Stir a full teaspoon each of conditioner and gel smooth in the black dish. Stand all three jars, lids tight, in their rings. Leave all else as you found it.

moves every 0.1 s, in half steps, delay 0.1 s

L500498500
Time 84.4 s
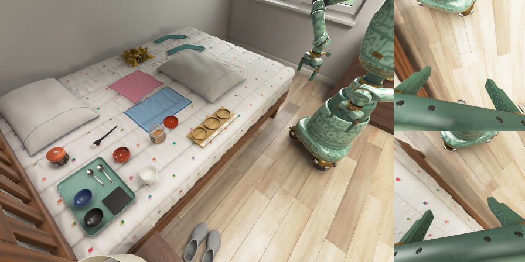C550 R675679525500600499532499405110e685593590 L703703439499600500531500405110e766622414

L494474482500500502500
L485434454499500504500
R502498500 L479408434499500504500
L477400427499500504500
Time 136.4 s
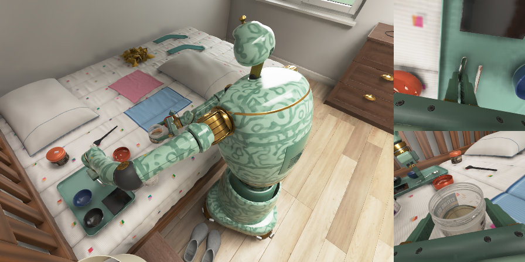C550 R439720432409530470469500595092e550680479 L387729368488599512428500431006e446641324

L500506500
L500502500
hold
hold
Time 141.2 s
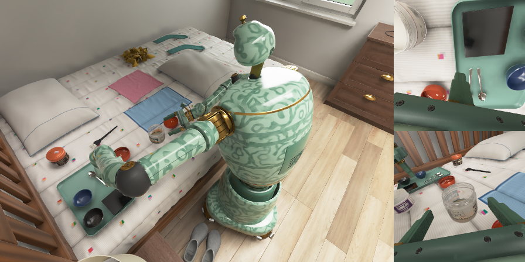C550 R455710438410531470468500595110e560673497 L406712361491598515413499451000e456621312

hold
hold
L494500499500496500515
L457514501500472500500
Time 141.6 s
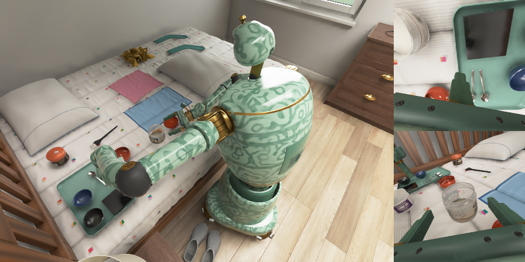C550 R455710438410531470468500595110e560673497 L406712361492599514413500451000e456621311

L416528500500448500530
L394536500502436502500
L398534500502436502500
L436520501500458502500
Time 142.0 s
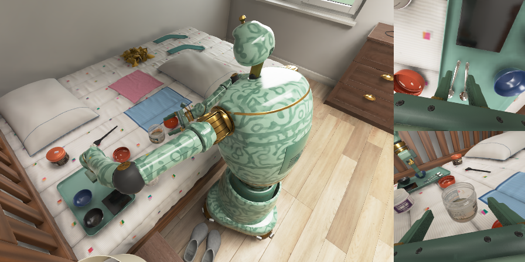C550 R455711438410531470468500595110e560672497 L386719361487599511440501420030e448634319

L478506499
hold
hold
L494520501500500502488
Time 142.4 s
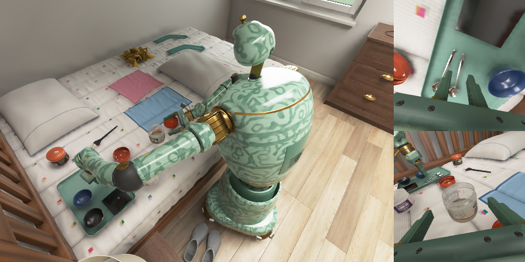C550 R455710438410531470468500595110e560672497 L383720361486599509446500416030e447636321

L487540503
L489542504
L496532501
L500524500
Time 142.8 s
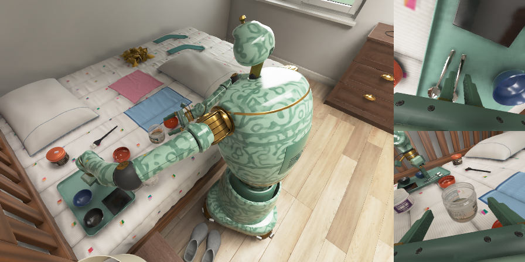C550 R455711438410531470468500595110e560673497 L381728361485599509446500416018e446641324

L500518500
hold
hold
hold
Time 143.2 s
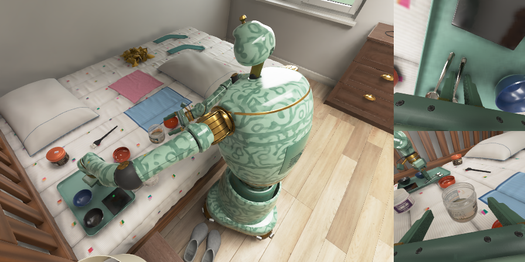C550 R455710438410531470468500595110e560672497 L381730362485598509446500416018e445642325

L500500500
L500498500500502500482
hold
L500498498500500500500
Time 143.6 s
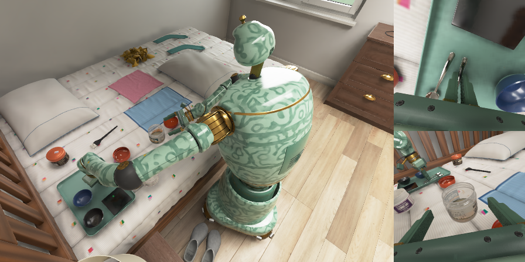C550 R455711438410531470468500595110e560673497 L381730362485598509446500416007e445642325

hold
hold
hold
R500496500 L500494500
